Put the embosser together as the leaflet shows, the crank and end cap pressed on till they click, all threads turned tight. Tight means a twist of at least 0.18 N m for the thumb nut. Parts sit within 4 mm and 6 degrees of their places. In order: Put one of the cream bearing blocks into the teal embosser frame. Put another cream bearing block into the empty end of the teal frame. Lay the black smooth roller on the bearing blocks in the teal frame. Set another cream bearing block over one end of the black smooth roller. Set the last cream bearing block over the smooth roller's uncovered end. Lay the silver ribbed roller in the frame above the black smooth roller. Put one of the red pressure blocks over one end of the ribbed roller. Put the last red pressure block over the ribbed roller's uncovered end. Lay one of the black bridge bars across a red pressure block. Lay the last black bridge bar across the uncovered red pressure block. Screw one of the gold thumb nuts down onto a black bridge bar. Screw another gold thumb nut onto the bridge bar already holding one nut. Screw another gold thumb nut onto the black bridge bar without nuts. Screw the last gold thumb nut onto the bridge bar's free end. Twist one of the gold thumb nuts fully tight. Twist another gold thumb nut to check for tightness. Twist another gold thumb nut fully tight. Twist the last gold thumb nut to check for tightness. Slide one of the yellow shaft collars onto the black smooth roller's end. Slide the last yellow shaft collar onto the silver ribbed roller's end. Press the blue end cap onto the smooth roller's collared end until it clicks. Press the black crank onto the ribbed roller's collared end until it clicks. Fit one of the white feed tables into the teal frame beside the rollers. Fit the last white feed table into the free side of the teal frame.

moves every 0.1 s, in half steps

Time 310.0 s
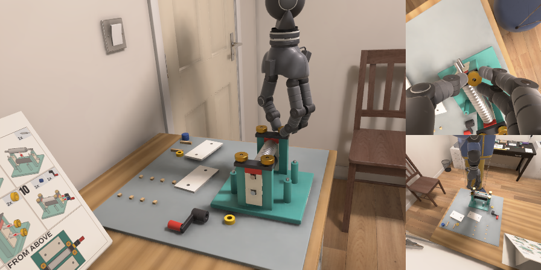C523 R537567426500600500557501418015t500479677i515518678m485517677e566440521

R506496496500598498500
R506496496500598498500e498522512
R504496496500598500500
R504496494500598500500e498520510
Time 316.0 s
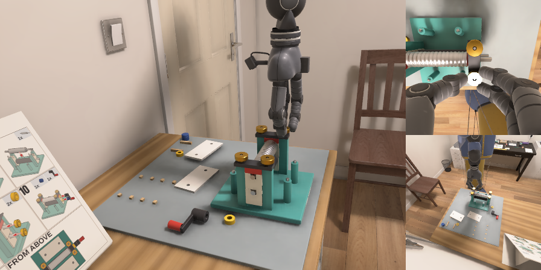C523 R537567425500600500555500583016t500479676i515518678m485517677e567429516

R502498498500598500500t500511496
R502498500502596500500i500490497e496520512
R502498500502598500500m500494498
R504498500500598500500e498522512
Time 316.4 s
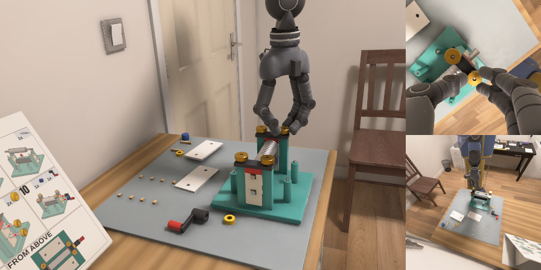C523 R537567425500600501597500524015t500479676i515517678m485516677e566434518

R504498500500598500500
R504498500500596500500
R504498500500598500500e498522512
R504498498500598500500e500506506
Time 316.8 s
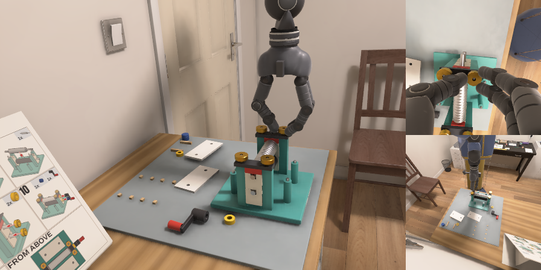C523 R537567426500600500588500453015t500479676i515517678m485515677e566438520

R504498498500594500500e500502502
R506498498500590500500
R506498498500592500500e498518508
R506498498500594500500
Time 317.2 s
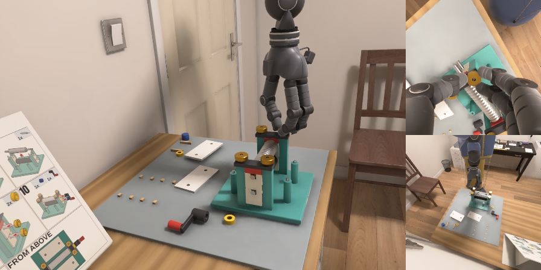C523 R537567426500600500537500407015t500479677i515517678m485515677e566439521

R506498498500596500500e498520510
R506498498500598500500
R506498496500598500500
R506498496500598500500e498520508
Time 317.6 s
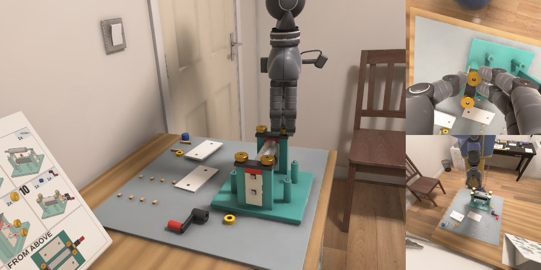C523 R537567426500600500466500406015t500479677i515517678m485515677e565444523

R506498496500598500500t500512495m500496499
R506496494500598500500e498520508
R504498494500578500500
R504498494500540500500
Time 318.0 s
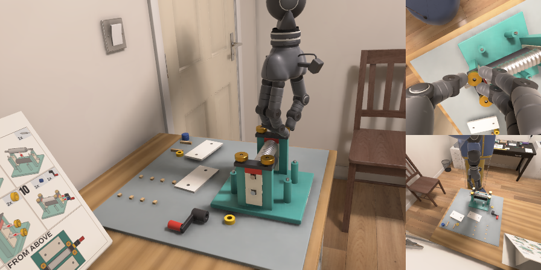C523 R538567426500600501417500444015t500479676i515517678m485516677e565447524

hold
hold
R502498498500500500500
hold
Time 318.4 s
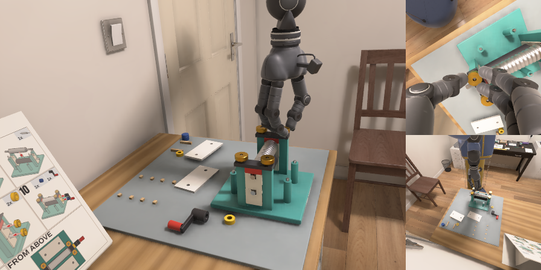C523 R538567426500600500416500446015t500480676i515518678m485516677e565447524

Rt500511496i500490496m500495498
hold
R502498498500500500500
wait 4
R502496496500498500500t500506498i500494498m500497499e502494500
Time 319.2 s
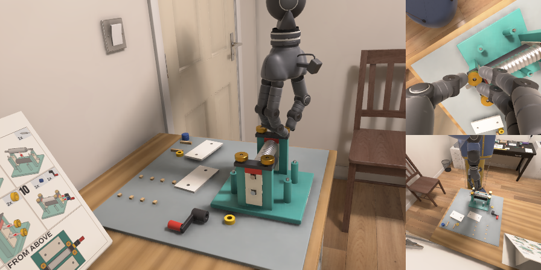C523 R538567426500600500416500446015t500480676i515518678m485516677e565447524

R502496494500496500500t500501500i500499500m500500501e502482494
Rt500499500i500502500m500502500e502478492
R504498494500492500500t500498500i500503500m500503500e502480492
R504498496500458500500i500503500e504484494
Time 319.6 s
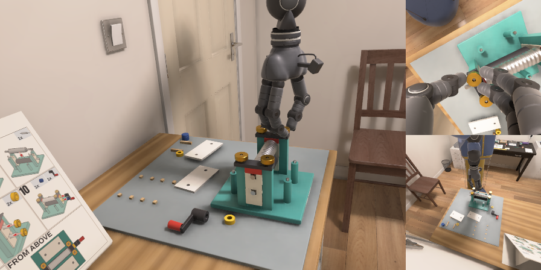C523 R538567426500600500418500443019t500477677i515519678m485518678e566442522

R502496498500422500500m500502500
R502498498500406500500t500499500e504486498
R502498498500402500500t500499499
R500496498500404500500t500500499
